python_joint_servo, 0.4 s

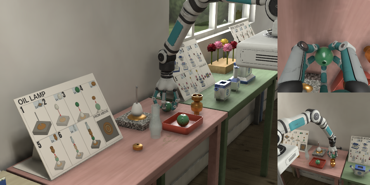R joints 20 77 69 0 34 -160, 635 -211 30, 0 0 -100, -76 65 0, 53, tips 0 -33 147, 33 -11 147, 21 29 146, -20 28 146, -34 -11 146. Torso joints 891. Camera -245 1483 687, 50 -81 -29, -85 -52 -1
arm.servo_j([0.351, 1.351, 1.198, -0.002, 0.592, -2.788])
arm.gripper.move(0.053)
arm.move_thumb(0.000, -0.033, 0.147)
arm.move_index(0.033, -0.011, 0.147)
arm.move_middle(0.021, 0.029, 0.146)
arm.move_ring(-0.020, 0.028, 0.146)
arm.move_little(-0.034, -0.011, 0.146)
torso.move(0.891)

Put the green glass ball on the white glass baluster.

arm.gripper.move(0.034)
arm.move_thumb(0.000, -0.019, 0.141)
arm.move_index(0.012, -0.004, 0.137)
arm.move_middle(0.008, 0.011, 0.138)
arm.move_ring(-0.008, 0.010, 0.137)
arm.move_little(-0.013, -0.004, 0.138)
